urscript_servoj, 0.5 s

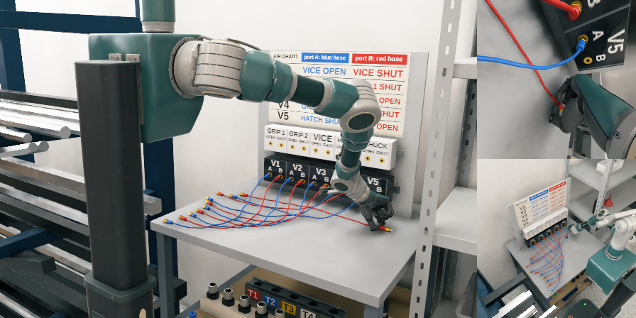R joints 75 34 -129 65 31 -45 77, 633 -333 -1, -3 -47 -88, 100 -6 -1, 5, tips 17 32 106, 18 61 107, 6 43 74, -10 40 66, -21 39 60. Torso joints 866. Base. Camera -651 -737 562, 78 57 -26, 59 -81 0
servoj([1.3034, 0.5877, -2.2527, 1.1287, 0.5487, -0.7844, 1.3499])
rq_move(241)
set_thumb([0.017, 0.032, 0.106])
set_index([0.018, 0.061, 0.107])
set_middle([0.006, 0.043, 0.074])
set_ring([-0.010, 0.040, 0.066])
set_little([-0.021, 0.039, 0.060])
set_torso([0.866])
set_base([0.000, 0.000, 0.0000])

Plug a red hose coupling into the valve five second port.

servoj([1.2832, 0.5956, -2.2164, 1.1231, 0.5349, -0.7895, 1.3305])
rq_move(255)
set_thumb([0.017, 0.036, 0.106])
set_index([0.018, 0.057, 0.108])
set_ring([-0.010, 0.041, 0.066])
